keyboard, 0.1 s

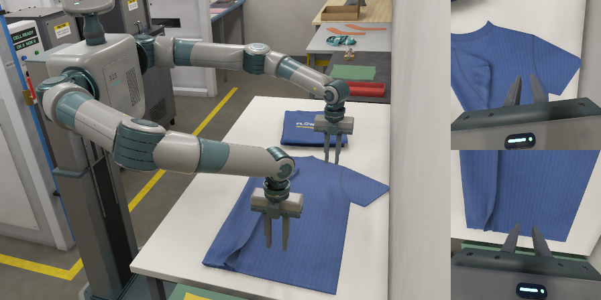R 86 783 856, -1 100 0, 94 1 -33, 34. L 328 771 1265, 0 100 0, 94 0 -33, 24. Base. Camera 1687, -4 49 87, 100 7 0

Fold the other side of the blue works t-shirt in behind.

R> s1 B 19 -7 0.1
